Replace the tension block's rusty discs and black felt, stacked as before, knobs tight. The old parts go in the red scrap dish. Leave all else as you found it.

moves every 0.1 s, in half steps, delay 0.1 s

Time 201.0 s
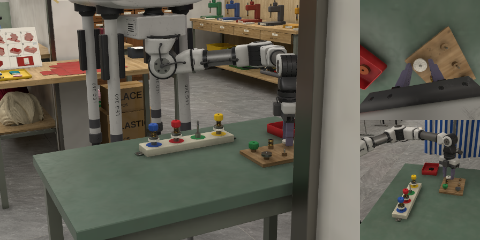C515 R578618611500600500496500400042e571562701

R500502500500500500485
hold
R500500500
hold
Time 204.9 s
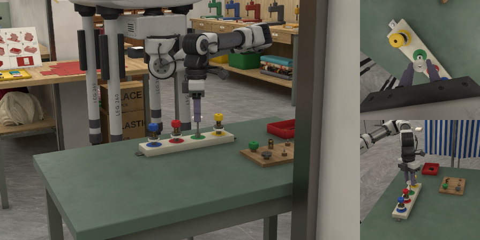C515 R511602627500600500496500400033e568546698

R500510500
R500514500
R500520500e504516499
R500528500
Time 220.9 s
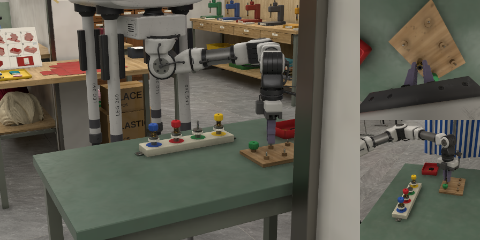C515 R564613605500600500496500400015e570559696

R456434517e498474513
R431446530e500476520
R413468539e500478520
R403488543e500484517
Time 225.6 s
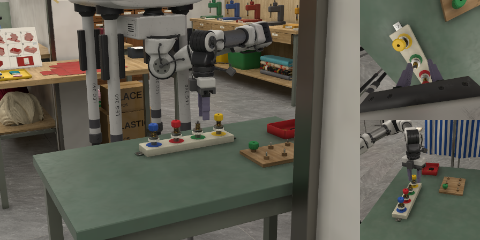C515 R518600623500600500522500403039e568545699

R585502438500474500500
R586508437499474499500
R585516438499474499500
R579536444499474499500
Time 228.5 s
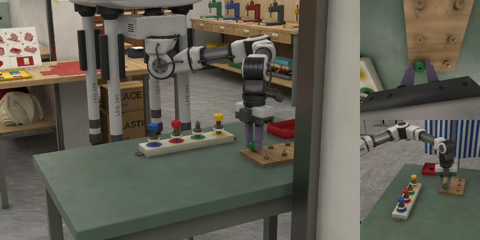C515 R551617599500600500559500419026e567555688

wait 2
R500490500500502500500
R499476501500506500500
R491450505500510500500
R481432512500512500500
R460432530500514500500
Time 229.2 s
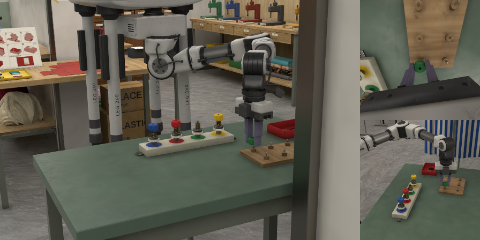C515 R550612599500600500556500417026e567553689

R435446548500514500500
R417470560500514500500
R410490565501514501500
R408500566501514501500e504494524
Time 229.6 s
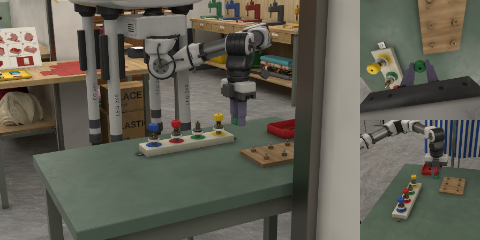C515 R538600608500600499547499412026e567545695

R408500566501514501500e502496517
R411502563501514501500e500492511
R422502555501514501500e498494504
R447504537501512501500
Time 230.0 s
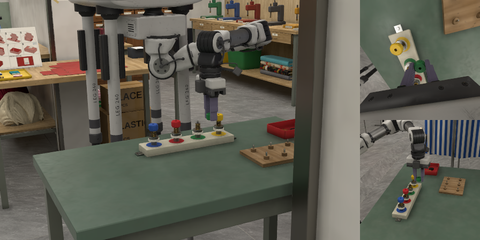C515 R519600622500600499537499407026e567543699

R474506519501508501500
R489506508500504500500
R494504503
hold
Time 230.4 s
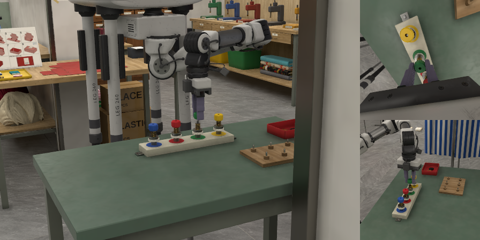C515 R511601627500600500531500405026e567543699

hold
hold
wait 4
R500504500500498500500
R499508501500494500500
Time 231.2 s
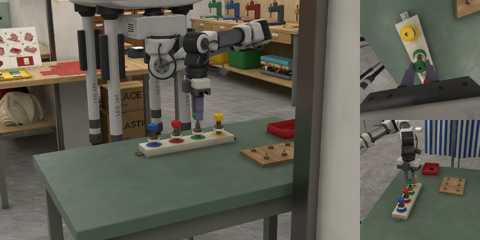C515 R511601627500600500532500405026e567543699

R499512501500492500500
R500512500500494500500
R500510500500496500500
R500506500
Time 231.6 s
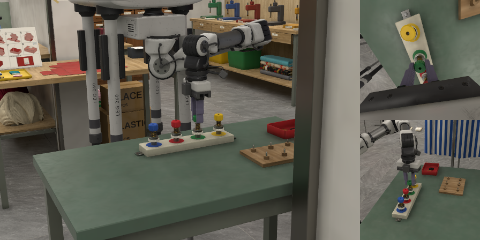C515 R511603628500600500536500407026e567543699

R500502500
hold
hold
R500502500500546500500
R500502500500594500500
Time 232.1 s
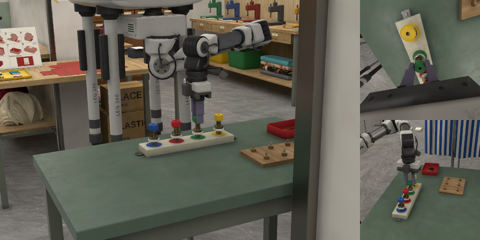C515 R511604628500600500533500406026e567544699

R500502500500614500500e510546490
R500502500500614500500
R500502500500616500500
R500502500501616499500
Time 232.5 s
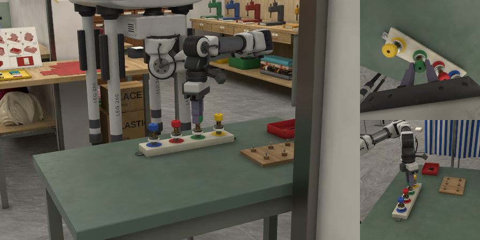C515 R511604627500600500455500411026e569551697

R500502500501616499500
R499502501500616500500e503540489
R500502500500616500500e500516494
R500502500501616499500e501496501
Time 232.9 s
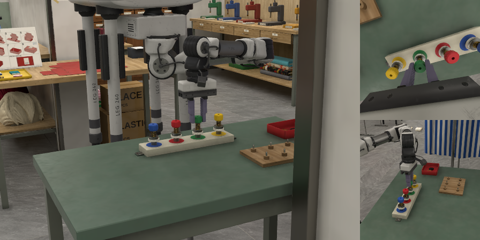C515 R511604627499600500403499474026e570558696

R500502500501614499500
R500502500501614499500e501502499
R500502500499614499500e499492501
R500502500499616499500
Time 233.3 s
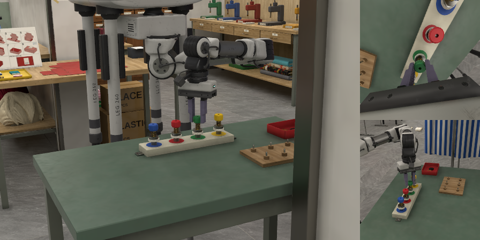C515 R511604627499600500416499555026e570559695

R500502500500616497500e502512496
R500502500500614497500e500494500
R500502500499614499500
R500502500499614499500e499502499
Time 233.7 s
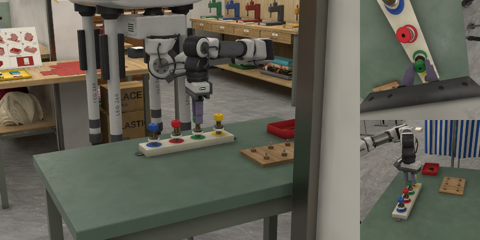C515 R511604628500600500485499599026e570559695

R500502500499614499500e498486504
R500502500499614499500
R500502500499616499500
R500502500500616500500e500494503
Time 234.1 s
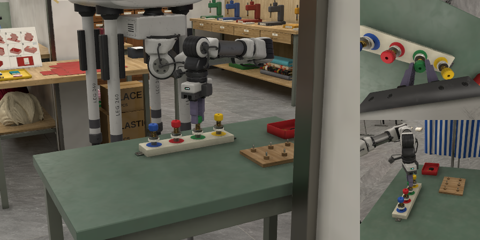C515 R511604628500600500563500578026e570558695

R500502500500614500500
R500502500499606499510
R500502500500568500500
R500502500500526500500
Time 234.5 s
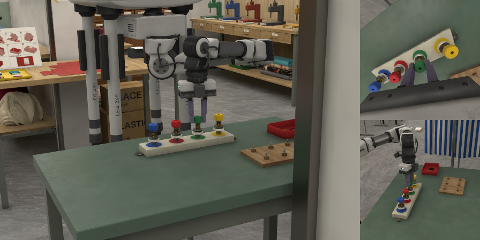C515 R511604628500600500599500511026e570560695

hold
R500500500499492499500
R500500500500454500500
R500500500500412500500
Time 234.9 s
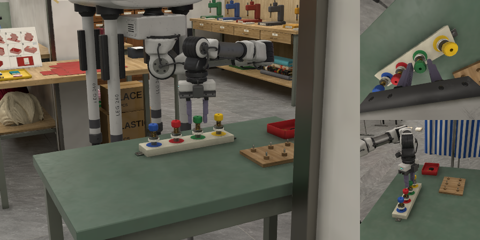C515 R511604628500600500599500511036e570561695

R500500500500390500500
R500500500500386500500
R500500500499386501500e494460511
R500500500499386501500
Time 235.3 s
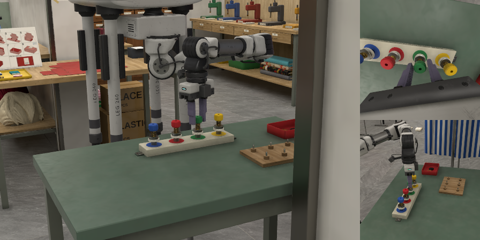C515 R511604628500600501562499579036e569555696

R500500500500384500500
R501498499500384500500
R500498500499386501500
R500500500499386501500
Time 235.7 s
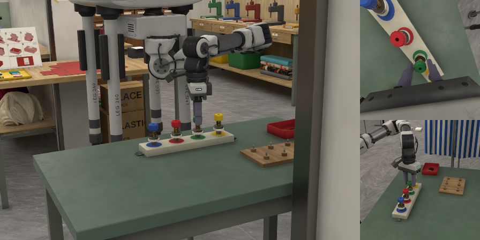C515 R511604627500600501482500598036e568546698

R500500500500386500500e496482504
R500500500500386500500e499494501
R500500500499386501500e499498501
R500500500500386500500e501504499
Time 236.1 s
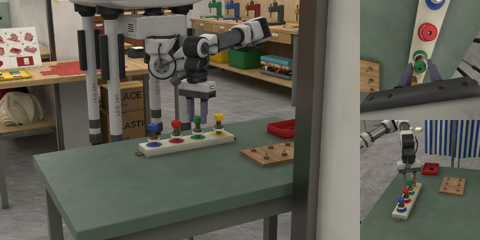C515 R511604628500600500415500553036e566541699

R500500500500386500500
R500502500500386500500e503502503
R500500500500386500500e501502501
R500500500499386501500e504514499
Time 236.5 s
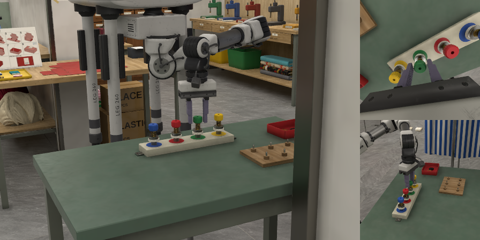C515 R511604628500600500404500473036e566541699

R500500500500384500500e501500501
R500500500500384500500e500500500
R500500500500386500500e500500500
R500500500500386500500e499496501
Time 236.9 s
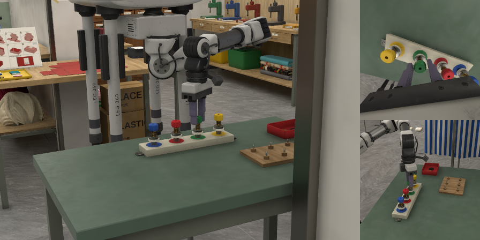C515 R511604628500600500456500410036e566541699

R500500500500386500500e501504499
R500500500500394500500
R500500500500432500500
R500500500500474500500
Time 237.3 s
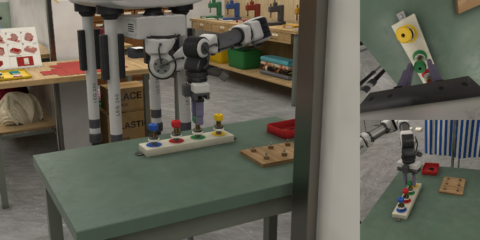C515 R511604628500600500532500405036e566541699

hold
R500500500500500500480
hold
hold
hold
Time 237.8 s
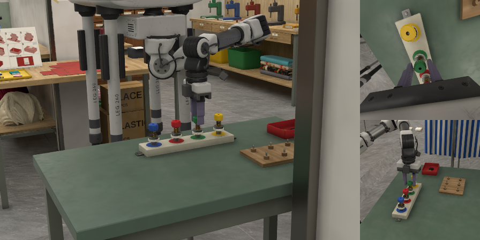C515 R511604628500600500537500407036e566539700

hold
hold
hold
hold
R500500500500546500500e509526497
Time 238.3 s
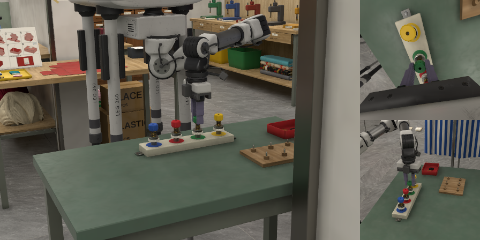C515 R511604628500600500536500407026e566539700

R500500500500594500500
R500500500500614500500
R500500500500614500500
R500500500500614500500
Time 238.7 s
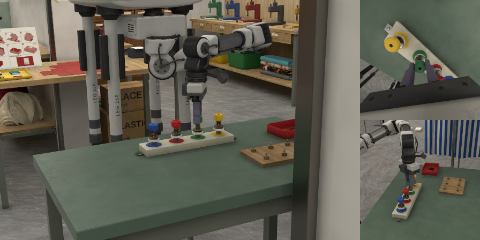C515 R511604628500600500473500404026e568546699

R500500500500614500500e507540490
R500500500501614499500
R500500500501614499500
R500500500499614499500
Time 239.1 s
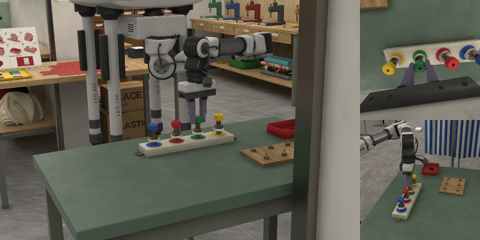C515 R511604628499600500411500455026e569554697

R500500500499616499500
R500500500501616499500e502514493
R500500500500614497500e500494500
R500500500499614499500
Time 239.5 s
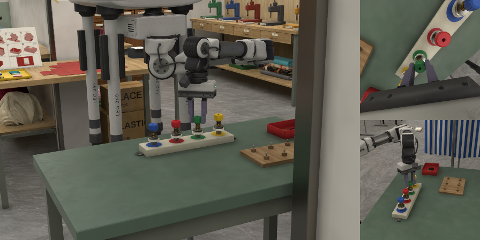C515 R511604628499600500407499537026e570559695

R500500500499614499500e499500499
R500500500499614499500e499490501
R500500500499614499500
R500500500499616499500e499500499
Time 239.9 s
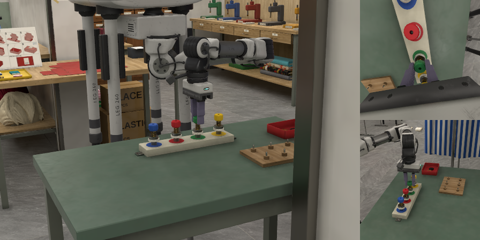C515 R511604628499600500464499593026e570558695

R500500500499616499500e499492501
R500500500499614499500
R500500500499614499500e500510497
R500500500499614499500e499492501
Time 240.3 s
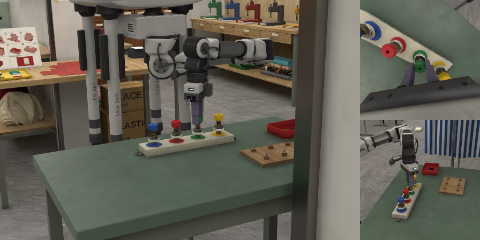C515 R511604628500600500546500589026e570559695

R500500500499614499500
R500500500499616499500
R500500500500608500510e499492501
R500500500500568500500e497474506
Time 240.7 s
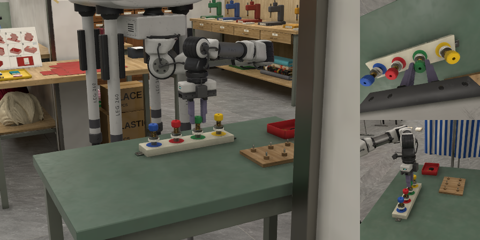C515 R511604627500600500597500526026e570561695

hold
R500500500500504500500
hold
hold
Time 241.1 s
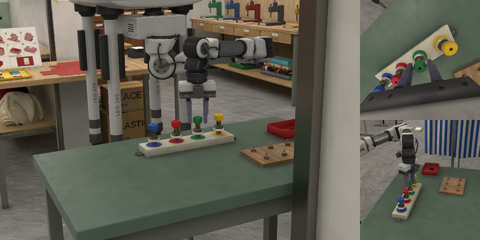C515 R511604627500600500600500506036e570557696

R500500500500492500500
R500500500500454500500
R500500500500412500500
R500500500500390500500
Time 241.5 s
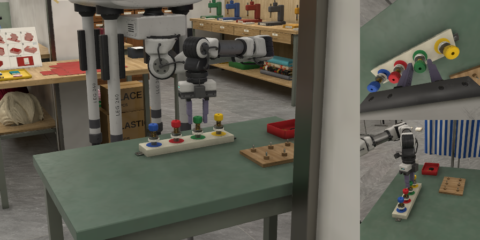C515 R511604627500600500596500528036e570556696

R500500500500386500500
R501500501500386500500
R500500500499384501500
R500500500499384501500
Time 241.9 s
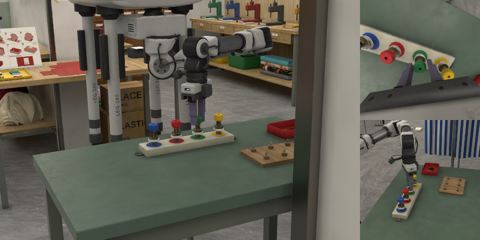C515 R511604628500600500544500590036e568549697

R500500500500386500500e488452511
R500500500500386500500e493474504
R500498500500386500500e499494501
R500500500499386501500e499498501
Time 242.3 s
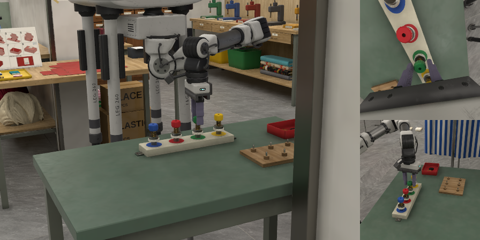C515 R511604628500600500462500593036e566541699

R500500500499386501500e501504501
R500500500500386500500
R500500500500386500500e501504499
R500500500500386500500e500502500
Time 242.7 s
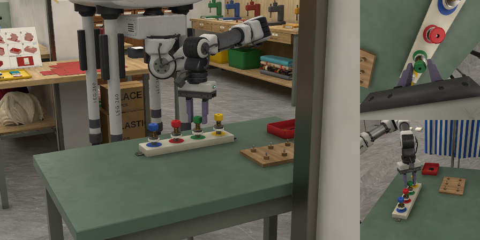C515 R511604628500600500406500534036e566541699

R500500500499386501500e501506501
R500500500500384500500e501500501
R500500500500386500500e500494503
R500500500500386500500e501500501
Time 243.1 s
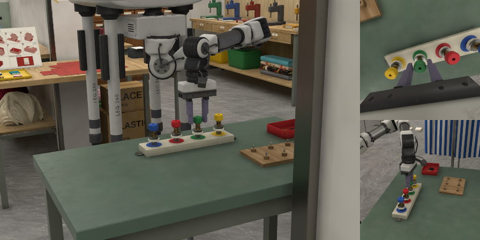C515 R511604628500600500412500453036e566541699

R500500500500386500500e499494501
R500500500500386500500e501506499
R500500500500386500500e500498500
R500500500499386501500
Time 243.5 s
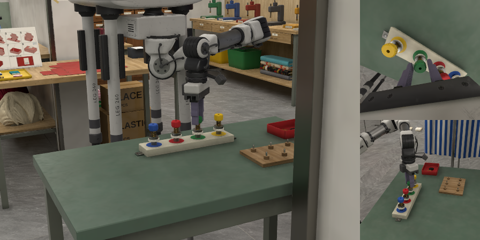C515 R511604628500600500475500403036e566541699

R500500500500392500500e499494501
R500500500500432500500e504516496
R500500497500474500500
R500500500
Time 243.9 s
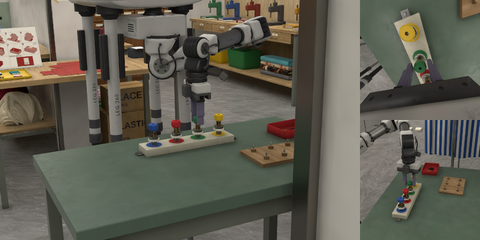C515 R511604627500600500536500407036e566541699

R499500501500500500479
hold
hold
hold
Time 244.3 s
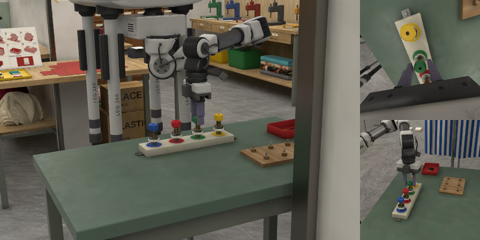C515 R511604628500600500536500407030e566541699

hold
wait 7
R499500501500546500500
R499500501500594500500
R499500501500614500500e511544492
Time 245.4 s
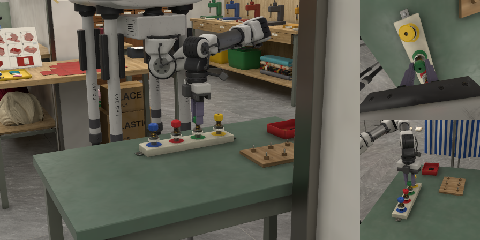C515 R511604628500600500525500403026e567542699

R499500501500614500500
R499500501500616500500
R499500501499616499500
R499500501499616499500e504538490
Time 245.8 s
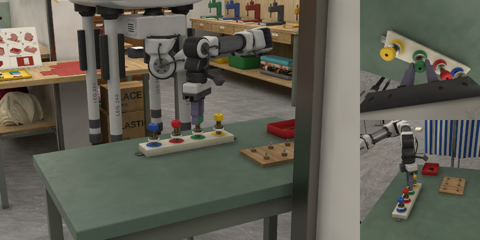C515 R511605628499600500446500416026e569550698

R499500501501616499500
R499500501501616499500
R499500501501616499500
R499500501501616499500e501502499
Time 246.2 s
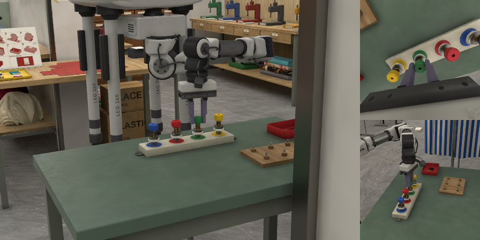C515 R511605628499600500401499484026e570558696

R499500501500616497500
R499500501500616497500
R499500501500616497500e499492499
R499500501500616500500e497486500
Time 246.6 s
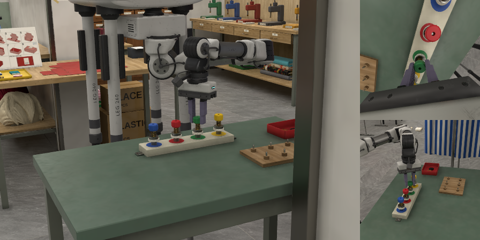C515 R511605628500600500422500563026e570560695

R499500501500616500500
R499500501499616499500e499500499
R499500501499616499500e497490500
R499500501499616499500
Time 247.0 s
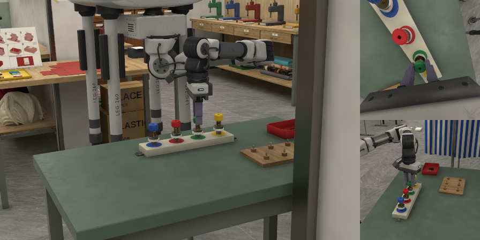C515 R511605628500600500495500600026e570559695

R499500501499616499500e500496503
R499500501499616499500e497490500
R499500501499616499500
R499500501500616500500e500510497
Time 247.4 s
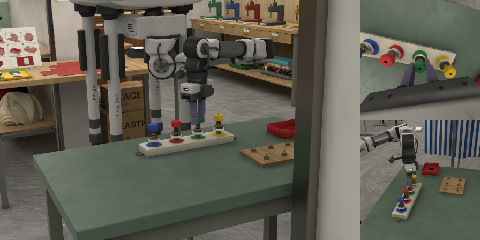C515 R511605627500600500571500571026e570558695

R499500501500608500510e497484503
R499500501500568500500
R499500501500526500500
hold
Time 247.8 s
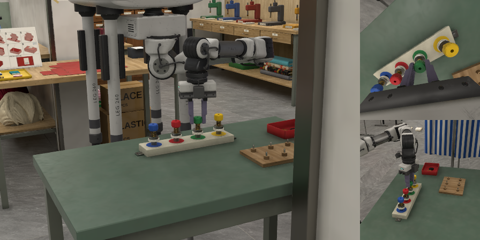C515 R511605628500600500600500508033e570558696

R500500500499492499500
R500500500499454499500
R500500500500412500500
R500500500501390501500
